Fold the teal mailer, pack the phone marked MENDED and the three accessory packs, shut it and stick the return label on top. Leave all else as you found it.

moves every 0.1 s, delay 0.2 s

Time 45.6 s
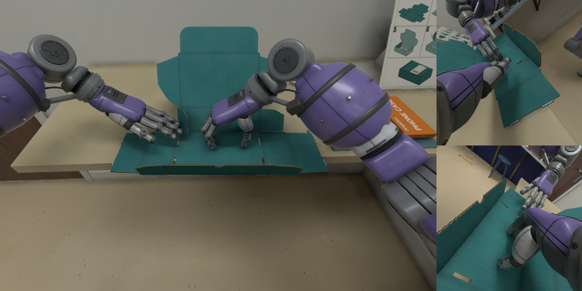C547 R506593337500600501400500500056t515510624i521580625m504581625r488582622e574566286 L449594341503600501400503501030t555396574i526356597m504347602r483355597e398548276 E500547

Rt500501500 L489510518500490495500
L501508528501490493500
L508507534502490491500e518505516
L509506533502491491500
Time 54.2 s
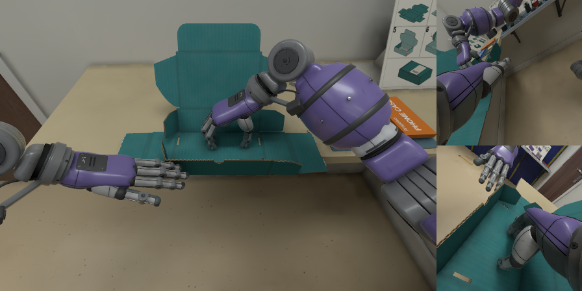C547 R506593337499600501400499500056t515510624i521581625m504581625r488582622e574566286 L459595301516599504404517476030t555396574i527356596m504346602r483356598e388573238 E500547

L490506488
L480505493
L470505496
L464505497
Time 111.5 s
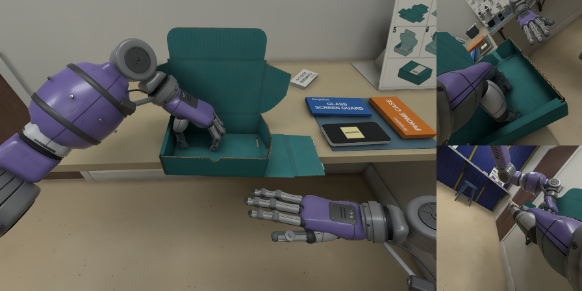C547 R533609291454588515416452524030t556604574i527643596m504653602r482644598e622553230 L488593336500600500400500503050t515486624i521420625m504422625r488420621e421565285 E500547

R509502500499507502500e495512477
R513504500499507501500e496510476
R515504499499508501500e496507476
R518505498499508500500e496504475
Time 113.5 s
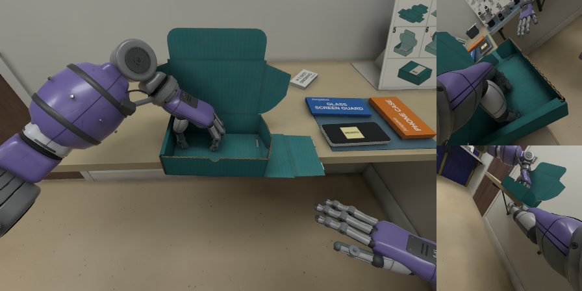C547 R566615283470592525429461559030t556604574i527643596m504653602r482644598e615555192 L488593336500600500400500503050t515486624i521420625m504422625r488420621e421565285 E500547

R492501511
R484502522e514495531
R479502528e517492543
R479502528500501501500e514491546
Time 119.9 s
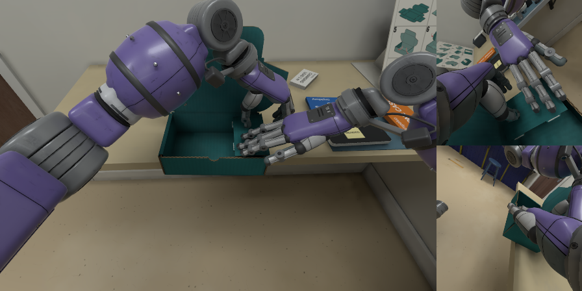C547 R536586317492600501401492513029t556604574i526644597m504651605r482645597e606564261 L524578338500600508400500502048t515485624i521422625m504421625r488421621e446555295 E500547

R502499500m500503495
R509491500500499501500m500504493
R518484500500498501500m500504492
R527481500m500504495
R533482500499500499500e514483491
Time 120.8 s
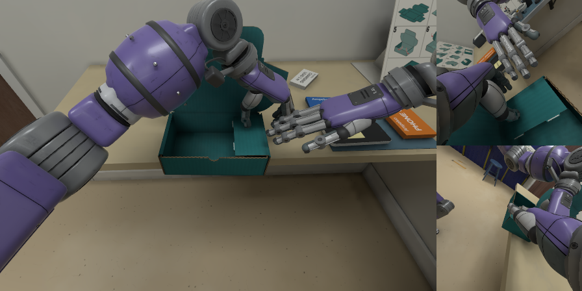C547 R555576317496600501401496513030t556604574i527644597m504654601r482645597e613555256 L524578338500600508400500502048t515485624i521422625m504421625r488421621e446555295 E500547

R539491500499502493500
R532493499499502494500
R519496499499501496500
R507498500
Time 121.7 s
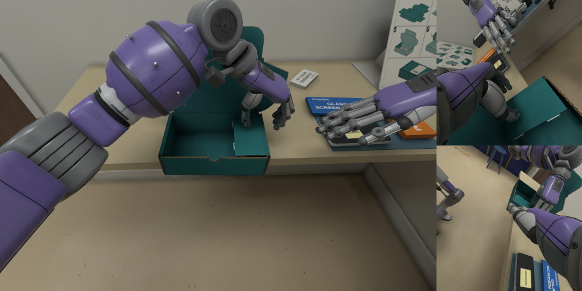C547 R574572317507600499401507515030t556604574i527644597m504653602r482645597e617549253 L524578338500600508400500502049t515485624i521422625m504421625r488421621e446555295 E500547

hold
hold
R499501500500500501500 L500502501i500499500
R491504500500499505500 L499508501500500498500
R484508501501499509500 L498514501500500496500i501500500r500501500
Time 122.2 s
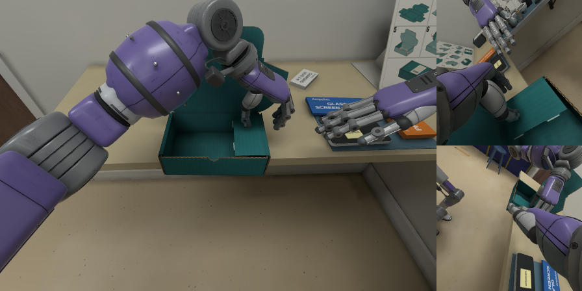C547 R573572317506600499401506515030t556604574i527644597m504653602r482645597e617549253 L524578338500600508400500502049t515485624i521422625m504421625r488421621e446555295 E500547

R479511501501498512500 L496517501500500494500t500495500i500503500m500501500
R479511502502498513500 L495517501500500493500t500490499i500506500m500503500r500503500
R478511502502498513500 L495518500500500492500t501481497i499510499m500506499
R478511502501498513500e497511498 L495517500500500493500t501488498i500507499m500504499r500505500
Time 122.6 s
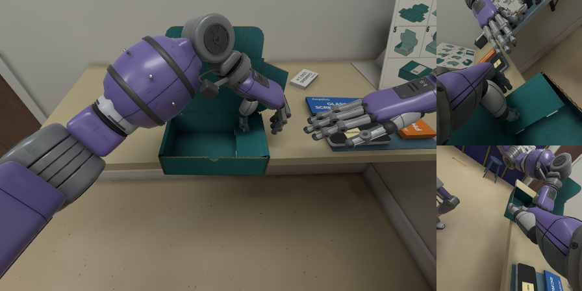C547 R566575317494600500401494513030t556604574i527644597m504653602r482645597e616552252 L523582339506599509400506502045t515482624i521423625m504422625r488422621e444559294 E500547

R478511501501498512500 L497515500499501494500t500496500m500504500r500506500
R480512502501498512500 L498512500500501495500t500502501i500502500m500503500r500508500
R479511502502498512500 L498509500500500496500t500501501i500504500m500503500
R478512502501498513500 L499506500t500497500i500505500m500503500r500501500
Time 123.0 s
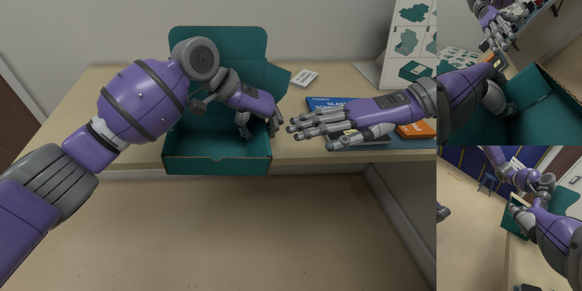C547 R556580318474597502404474510030t556604574i527644597m504653602r482645597e614558251 L522588338516598508401516503027t515471623i521429625m504428625r488429621e440566290 E500547

R479512501501498513500 L499505500500500499500t501494499i500506499m500503500r500501500
R479512502501498513500 L500504500500501499500t501493499i500506499m500504500
R478511502502498512500 L500503501t501493498i500507498m500504499r500502500
R480511502501498511500 L500503501499500499500t501493498i500508498m500504499
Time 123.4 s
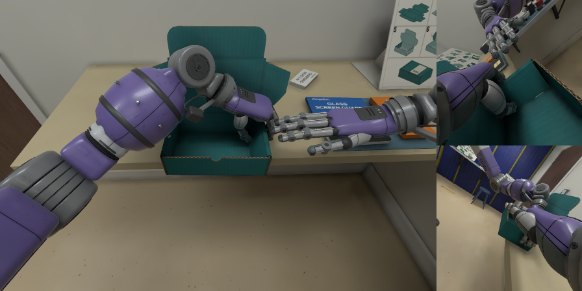C547 R546585319456590502410456507030t556604574i527644597m504653602r482645597e610566251 L522590338518598508402518503022t515468623i521432625m504431625r488430622e439568289 E500547

R487508501501499507500 Lt501491498i499509499m500504499r500502499
L500504500500500499500t501490497i499509498m500504499r500503499
Lt501489497m500505499
R500500500500500500500 L500505500500500499500t502487496i500510497m500505499r500502500
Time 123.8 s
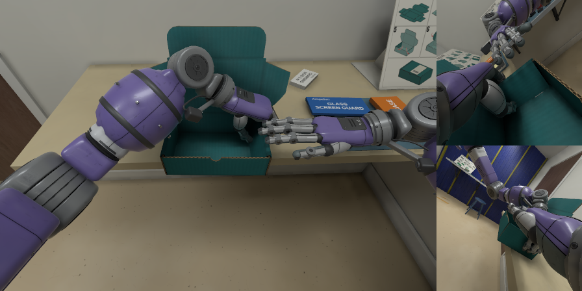C547 R540587319447585503415447505030t556604574i527644597m504653602r482645597e607572251 L522590338520598508402520503021t515468623i521433625m504432625r488431621e440568289 E500547

L501505501t502486496i500511498m500506499
L501505501500500499500t502485495i500511497
L501505500500500499500
L501505500t502483494i499512496m500506498r500503499
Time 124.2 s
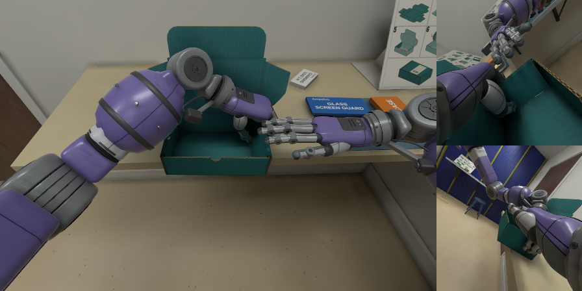C547 R540587319447585503415447505030t556604574i527644597m504653602r482645597e607572251 L522590339521597508402521503020t515468623i521433625m504433625r488431622e440569289 E500547

L501505500499500499500t502482494
Lt502481493i499513496
Lt503480493i500514496m500507498
Lt503479492m500507497
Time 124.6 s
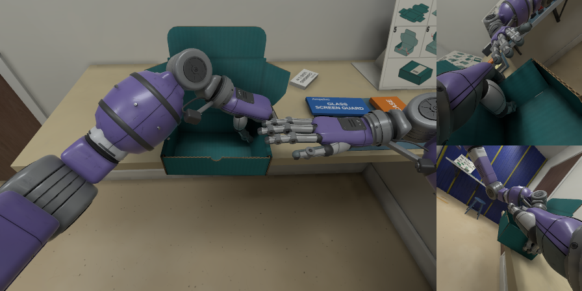C547 R540587319447585503415447505030t556604574i527644597m504653602r482645597e607572251 L522590339522597508403522503020t515468623i520434625m504433625r487432621e439569288 E500547

hold
Lt503477491i499516495m500508497r500503499
hold
hold
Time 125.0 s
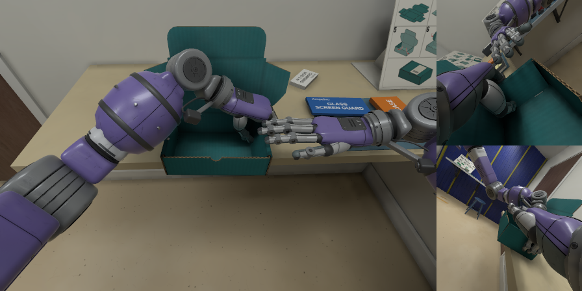C547 R540587319447585503415447505030t556604574i527644597m504653602r482645597e607572251 L522590339522597508403522503018t515467622i521434625m504433625r487432621e439569288 E500547

hold
Lt503479492i500517495m501509498r501503500
hold
Li500515495m500506498r500502500
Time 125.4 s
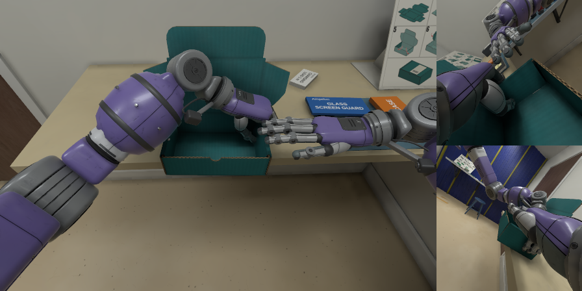C547 R540587319447585503415447505030t556604574i527644597m504653602r482645597e607572251 L523590338523597508403523503009t515461621i520437624m504436624r487434621e439569288 E500547

Lt502484494i500516495m500507498r500502500
Lt502484493r500502500
Lt502483493i499516494m500508498r500502500
L500502500500500501500t503482492i499518493m500509497r500503499
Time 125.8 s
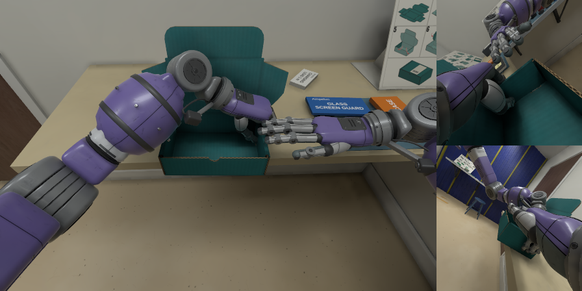C547 R540587319447585503415447505030t556604574i527644597m504653602r482645597e607572251 L523590339523597508403523503004t516458621i521440625m504439624r488437621e439569288 E500547

L501501500500500505500
L502500500500499508500
L502499500500499510500
L502498500500499509500t502479491i498516494r500501500
L502499500500499506500
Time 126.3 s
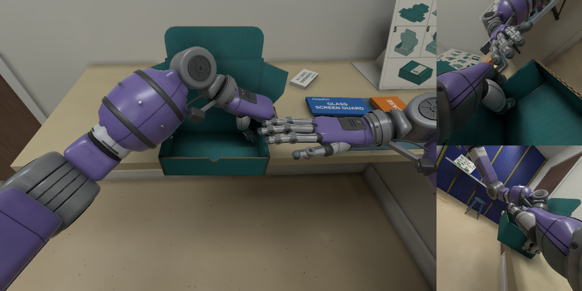C547 R540587319447585503415447505030t556604574i527644597m504653602r482645597e607572251 L523590338518598508402517503004t516459622i522441624m504440624r488438620e441568289 E500547

L501499500
Lt503477489i500517494m501508497r500502500
hold
hold
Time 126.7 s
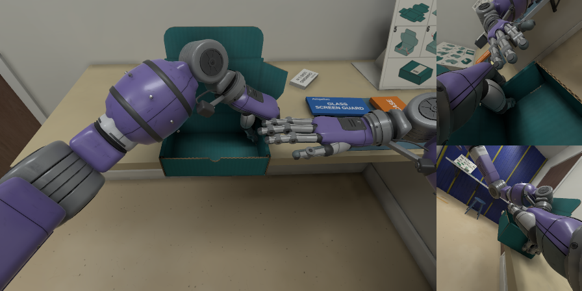C547 R540587319447585503415447505030t556604574i527644597m504653602r482645597e607571251 L523590338509599508400509501004t515460622i519441625m504441624r488439620e443565291 E500547

hold
R492500504500501500500 L499501506500503498500
R485501508500503500500 L499501513500506495500
R480502510500504500500 L498501516500507494500
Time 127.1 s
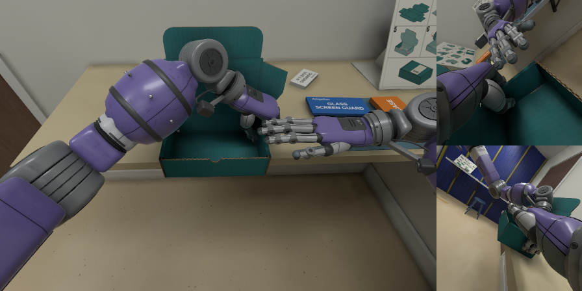C547 R540587319447585503415447505030t556604574i527644597m504653602r482645597e607572251 L523590339509599508400509502004t516460622i520442625m504441625r488440621e443565291 E500547

R480502510500504501500 L498501515500506495500t502477489i500517493r500502500
R480501509500505500500 L499501510500504497500
R482501508500504500500
R489501505
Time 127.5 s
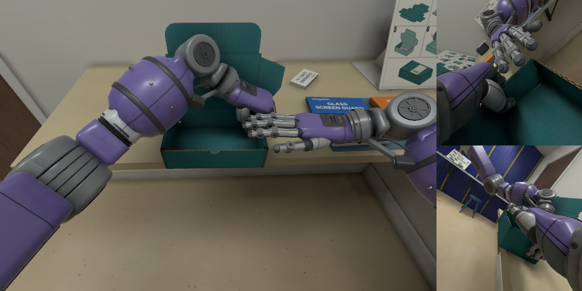C547 R532588323447585506416447509030t556604574i527644597m504653602r482645597e603574254 L523590345517598506402516511004t517460622i520441625m504442624r488441621e446563292 E500547

hold
R500500501500501500500
R500500500
Lt500477489m500508496r500502499
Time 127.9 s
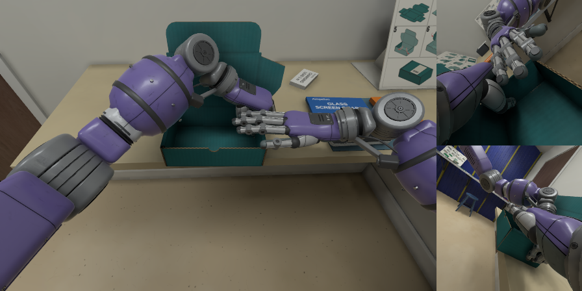C547 R528588325447585507416447512030t556604574i527644597m504653602r482645597e601575256 L523590345518598506402517511004t517460622i521441625m504442624r488442621e446563293 E500547

R499502500500499500500
R493508504500495500500
R486514507500491500500
R486518507500492500500e484504515
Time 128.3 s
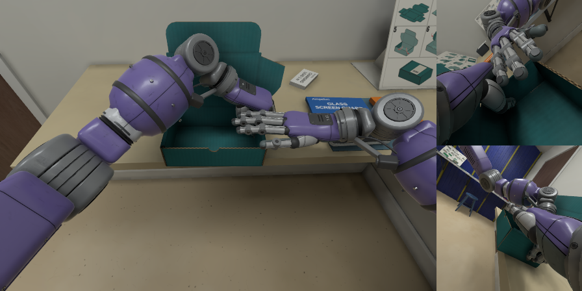C547 R528589325447585507416447511030t556604574i527644597m504653602r482645597e601575256 L523590345517598507402517511003t516460622i521441625m504442624r488442621e446563293 E500547

R491518503
R496514501
R498512500
R499509500
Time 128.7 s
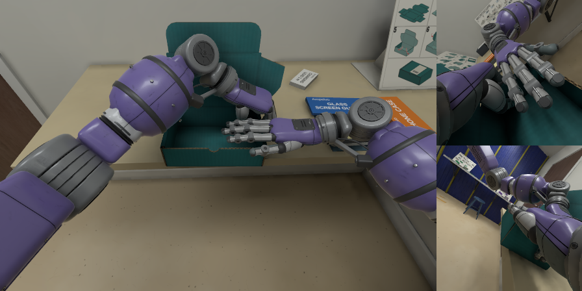C547 R523597327447585502415447504030t556604574i527644597m504653602r482645597e595578261 L523590345517598507402517511003t516460622i521441625m504442624r488442621e446563293 E500547

R500508500
R500508500
R500510500r500499501
hold
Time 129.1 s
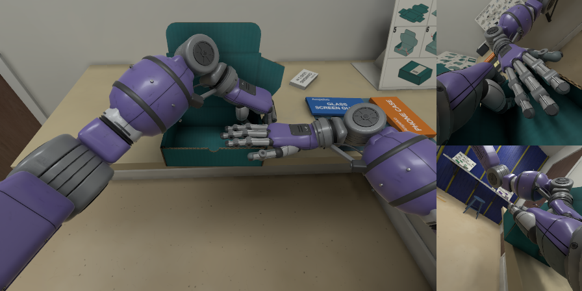C547 R523599327447584503416446504030t556604574i527644596m504653602r482646597e594579261 L523590345517598507402517511004t516460622i521441625m504442624r488442621e446563293 E500547

Ri500498502
Ri500498503 Lt500477490r500501500
Ri500498503
hold
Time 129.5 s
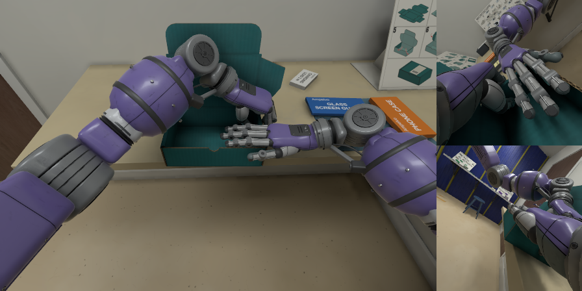C547 R522599328446584503416446504030t556604574i527644595m504653602r482645597e594579261 L523590345518598507402517511004t516460622i521441625m504442624r488442620e447563293 E500547

hold
L501501500500499499500t498482492i499514494m500507496
Rm500500501 L501501500500497498500t498488495i500510496m500505497r500501500
Rr501499501 L501501500500496498500t500496498i500503499m500502499r500501500
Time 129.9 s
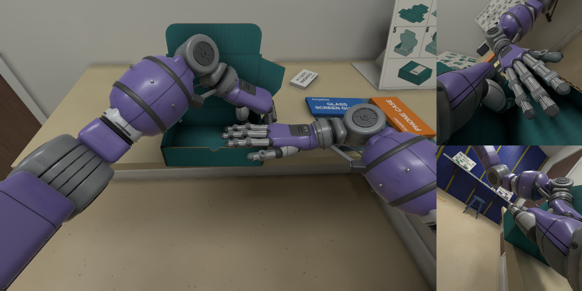C547 R522599328447584503416447504031t556604574i527645595m504653602r482645597e594579261 L523590345518598507402517511004t516460623i521441625m504442624r487442621e447563293 E500547

Ri500497503 L501501501500495499500t501500500i500499500m500499500r500499500
L501501501500495499500t501501500i500498500m500498500r500498500
Ri500497503 L500501500500496498500t500501500i500497500m500498500r500497500
Li500497500m500498500
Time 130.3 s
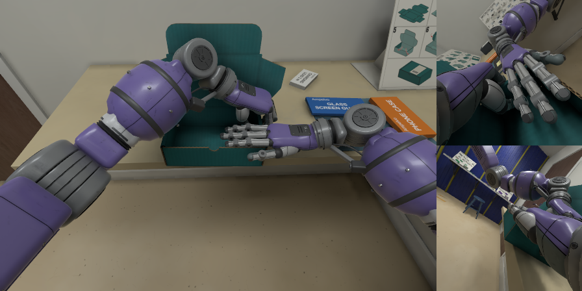C547 R523599328447585503416447504030t556604574i527643597m504654602r483644598e594579261 L523590345519598508402519504008t516463623i520440625m504440624r487440621e445565292 E500547

Rm500499500r499500500 L501501501i500499500
Lm501500500
Ri501498502m500500499
Lm500501500
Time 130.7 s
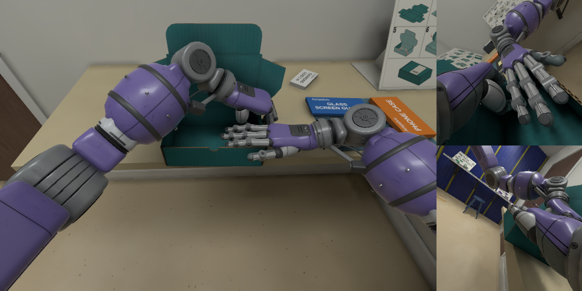C547 R523599328447584503416447504029t556604574i527643597m504652604r482644598e594579261 L523590345521597508402521502011t516464623i521438625m504439624r487438621e444566291 E500547

Ri501498502
Ri500498502m500502496r500501500
Rm500502496 Lt500500499
Ri500498502m500502495
Rm500503494r500500499 L501501502
Rm500503494r500499501
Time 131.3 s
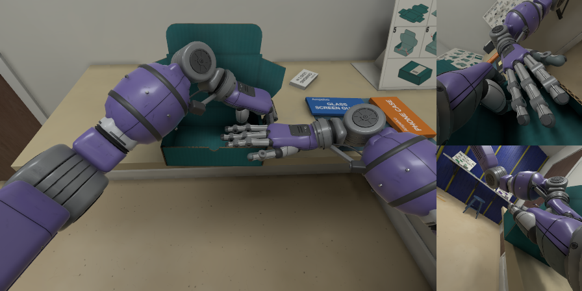C547 R522599328447585503416447504028t556604574i526641599m504652604r482646596e594579261 L523590345521597508402521503011t516464623i521438625m504440624r487438621e444566291 E500547

Ri501499502m500502497r500500499 L500501501t501499500
Ri501499502m500498503r500499502
Ri501499502r500498502
R500504500i501500500m500498504 Lt500499500
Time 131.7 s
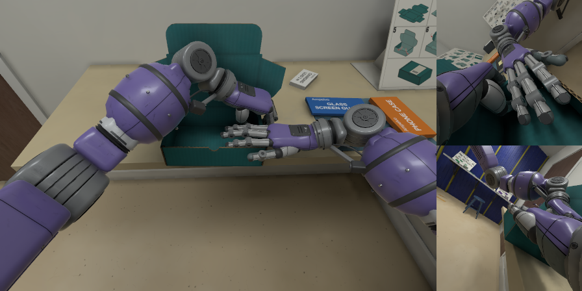C547 R523599328447584503416447504030t556604574i526642598m504655598r482646596e594579261 L524590345521597508402521503011t516465623i521438625m504440624r487438621e444566291 E500547

R501496499i501500500m500500501
R502488499
R503483499i501501500 Lt500499500
R511481499i500501499r500501499
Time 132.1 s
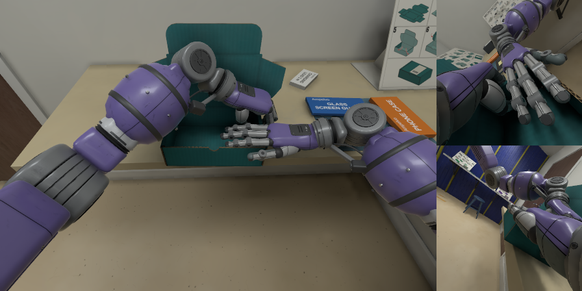C547 R523599327447585502415447504029t556604574i527643598m504653602r482644598e595579261 L523591345521597508402521503010t517464623i521438625m504440624r487438621e444566291 E500547

R524483498i499500499
R537482497
R544481495e522484489 Lt499499500
R543478493499501497500e524479489
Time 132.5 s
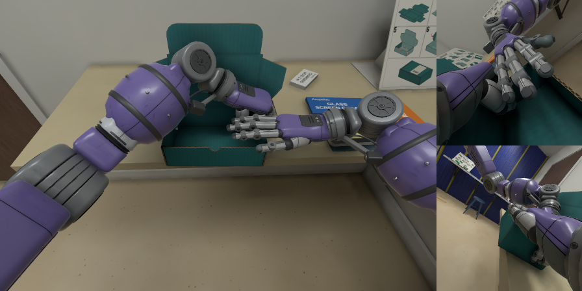C547 R528591327447585502415447504030t556604574i527643597m504653602r482645597e598576260 L523591345521597508402521503010t517464623i521438625m504439624r487438621e444566291 E500547

R535476491498503491500
R524475489497505486500
R516476488496507483500
R510478488496507482500 Lt500499499
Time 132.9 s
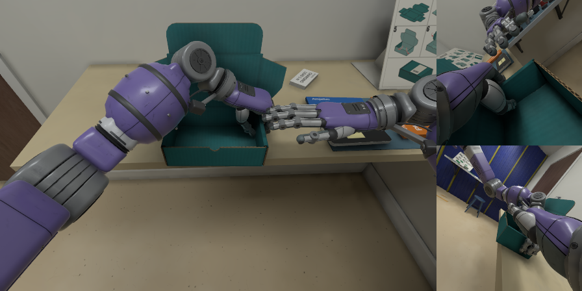C547 R546581323454589503412454508029t556604574i527643597m504653602r482645597e609564255 L523590345521597508402521503010t516463623i521438625m504439624r487438621e444566291 E500547

R509479489496507482500
R509479489496507482500
R509478488496507482500
R509478488497507482500
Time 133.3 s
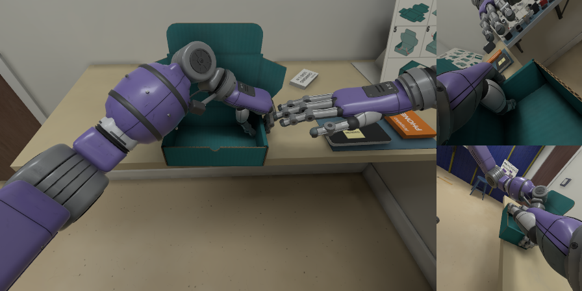C547 R551573319475597501405475518029t556604574i527643597m504653602r482645597e614557254 L523590345521597508402521503010t516463623i521438625m504439625r487438621e444566291 E500547

R509478489497507482500
R509479489496507483500
R509479489496507483500
R507484492497505486500 Lt501498499
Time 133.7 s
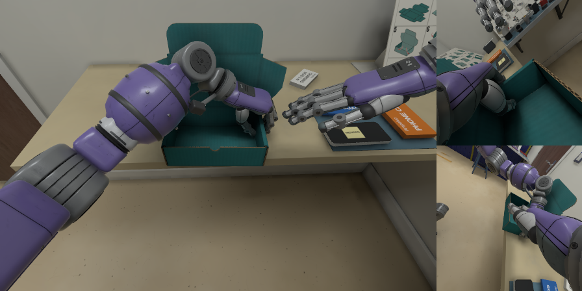C547 R556563314504600497405505529029t556604574i527643597m504653602r482645597e615547258 L523590345521597508402521503010t516463622i521438625m504439625r487438621e444566291 E500547

R504492496
R501498499499501498500 Lm501501499
hold
Lt500499500
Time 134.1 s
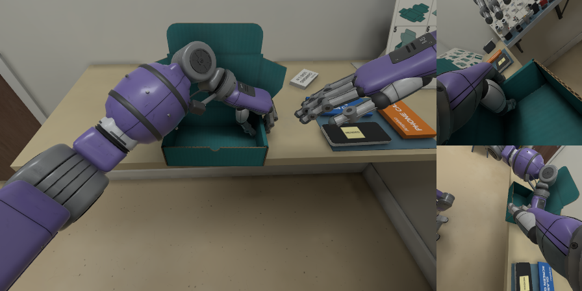C547 R559558310519598493408520535029t556604574i527643597m504653602r482645597e614543261 L523590345521597508402521503009t517462622i521438625m504439625r487438621e444566291 E500547

Rt503498501i500499502 Lt499503502i500501500m500499501r500504500
Rt518481511i498492509m500494506r500498502 Lt499500500i500503499m499500500
Rt521453530i496478520m500483515r502489511 Lt499498500i500504499m499501500
Rt500425543i495469523m500467520r503479517 Lt500496499m500502500r500501500
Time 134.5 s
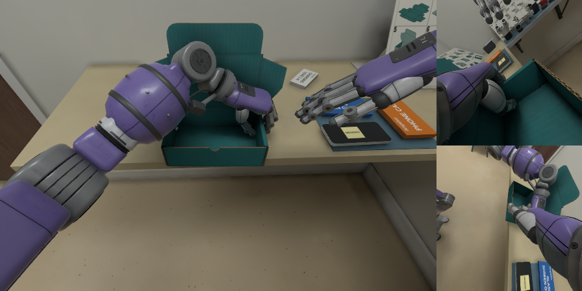C547 R559558311519598492409520535032t561599578i526641600m504652603r482644598e614544261 L523590345521597508402521503010t516464623i521439625m504439625r487440622e444566291 E500547

Rt457411540i497477516m500467516r504474518 Lr501501500
Rt445429521i498485508m500472508r503479511
Rt457463505i499491503r502484507 Lt500496499i500503500m500501500r500502499
Rt482481497i499495502m500493501r501490504
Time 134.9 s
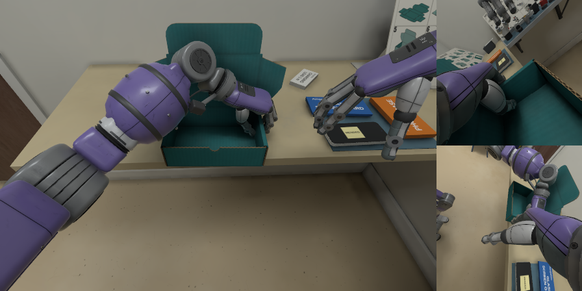C547 R559558311519598493409520535091t538506626i522610622m504614625r486617618e614544261 L523590345521597508402521503008t516464623i521441624m504440625r488441622e444566291 E500547

Rt492492498i500498501 Li500503499m500502499
Rt494495498 Lr500501500
Rr500499500 Lt500499500i500501500m500501500
hold
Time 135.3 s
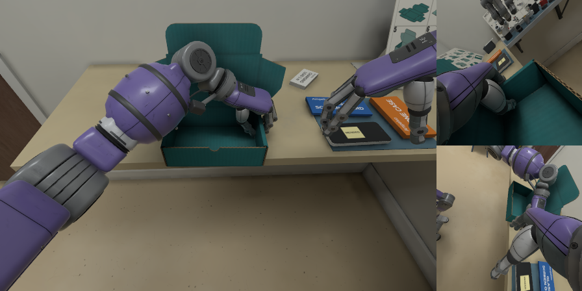C547 R559558311519598492409520535096t519489623i521606624m504607625r487608622e614544261 L523590345521597508402521503007t516463623i521442625m504441624r487441621e444566291 E500547

L501500500500499501500t500499500i500501500r500500499
L501499500500499503500t500499500i500500499m500500499
L502498500500499503500t500501500i500499500m500499500r500499500
L502498501500500503500t500499500i500501500m500500499r500501500
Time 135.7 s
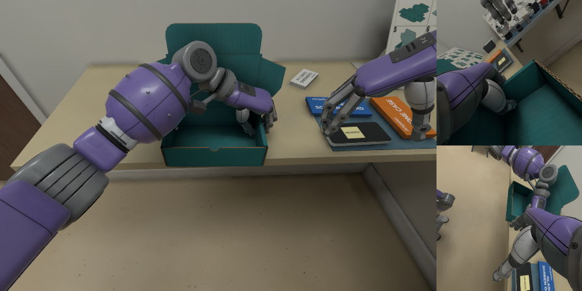C547 R559558311519598493409520535096t515488623i521606624m504607626r487607621e614544261 L524590345519598509402519502008t516464623i521441625m504441625r487441621e444565291 E500547

L501498501500500503500t500500499i500499500m500499500r500499500
R497501499500499500500t500502501i500498501m500497500r500498500 L501495501500499504500t500501500i500498500m500498500r500498500
R484504498500495501500 L502486500500499507500t500509500i500491500m500491501r500490500
R470507498500490503500t500504502r500497500 L503476500500499510500t500512501i500490501m500490501r500490500
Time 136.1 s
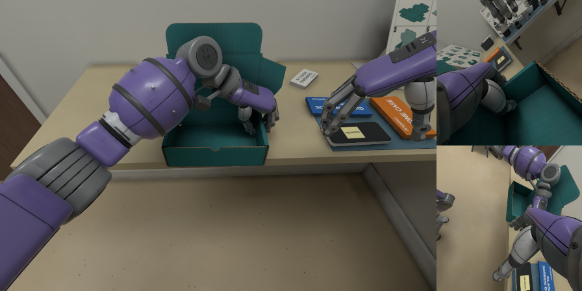C547 R559558311519598493409520535096t515488623i521606624m504607626r487607622e614544261 L524590345515599508401515501009t516465623i521441625m504440624r487440621e445564292 E500547

R462508498500488504500t500506502i500498501m500501500r500497500 L502468500500499510500m500492501r500491500
R459509497500487505500t500511502i500495501m500499500r500495500 L500464500500500507500t499502500i500499500m500499500r500499500
R458509496500487505500t500503500i500495500m500496499 L491467500500500504500t499504500i500497500m500497500r500497500e497476507
R458509497500487504500t500502500i500498500m500496500r500495500 L482474500t500502500i500498500m500498500r500499500
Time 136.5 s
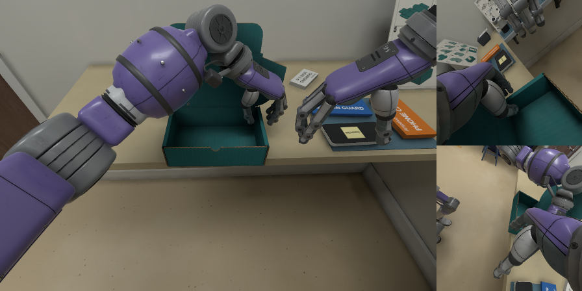C547 R544561310515599495403516520093t515495625i521601626m504604626r487602622e607548269 L524577345502600509400502500030t515476624i521431626m504430625r487430621e449553296 E500547

R458509497500487504500t500499499i500503498m500495500r500497500 L473481500500500501500t500505500i500495500m500495500r500495500
R458509498501487505500t500503499i500502498m500494500r500496500 L468485500
R459509497501487505500t500503500i500499498r500497500e476509518 L464489498499500500500
R459509497500487505500t500503500i500503499m500499500r500498500e475508518 L461493494498500500500
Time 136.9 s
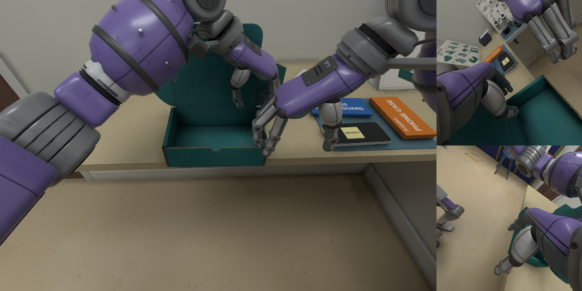C547 R527565309510600498400510501084t515498624i521596627m504598625r488597621e598553277 L514568345500600509400500500038t515479624i521427625m504426625r487426621e443549297 E500547

R459509497500487504500t500515501i500497501m500495501r500497500 L457495492497500500500
R459509497500487505500t500504500i500497499m499495500r500495500 L454494491
R459509497500487505500i500493499 L451492491498500500500
R463508498500488504500t500501500i500503500m500499500 L450493490497500501500
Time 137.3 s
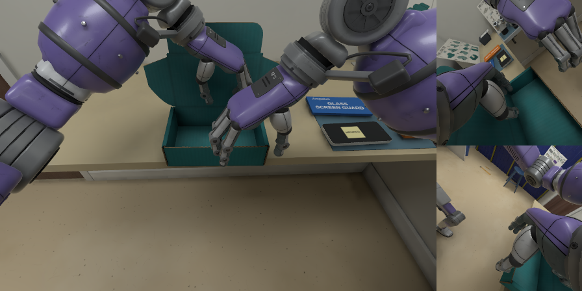C547 R512568307505600499401505484073t515507625i521595627m504594626r488594621e589555283 L499565343500600507400500500040t515480624i521426625m504426625r487425621e433550295 E500547

R476505499t500512500i500498501m500496500 L450493491497500501500
R491502499501497501500t499500500i500499500m500499500 L450494491497500500500e468496485
Rt500505500i500493500m500497500 L452494491497500500500
Rt500492499i500498499m500501500 L452493491497500500500
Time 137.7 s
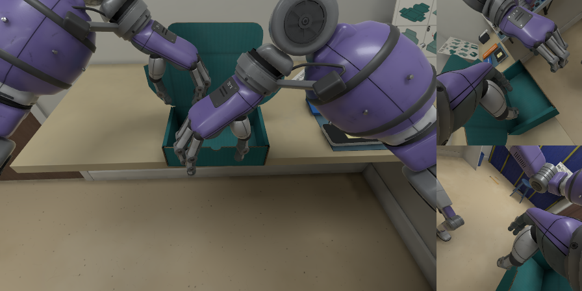C547 R499571307501600500404500472064t515512625i521592627m504589625r488590621e578558288 L479562339500600504400500500040t515480624i521426625m504426625r487425621e419550290 E500547

L454494491
Rm500501500 L461495492498500501500
L477497495
hold
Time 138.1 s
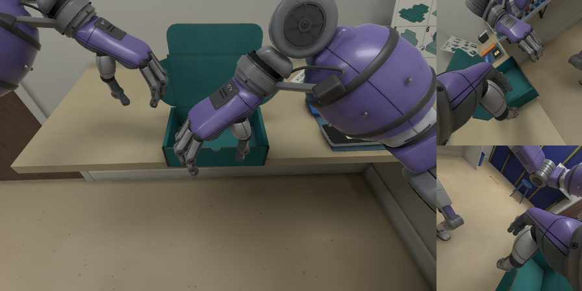C547 R499571307500600500404500471068t515506624i521589626m504589625r488590621e578559288 L460560335500600501400500500040t515480624i521426625m504426625r487425621e408549284 E500547

hold
hold
hold
hold
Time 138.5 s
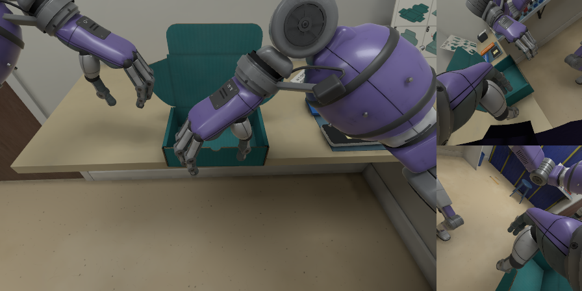C547 R499571307500600500404500471070t515504624i521589626m504589625r488590621e578559288 L456560334499600500400499500040t515480624i521426625m504426625r487425621e405549282 E500547

hold
L500499500
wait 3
R500513505
R501526511500499500500
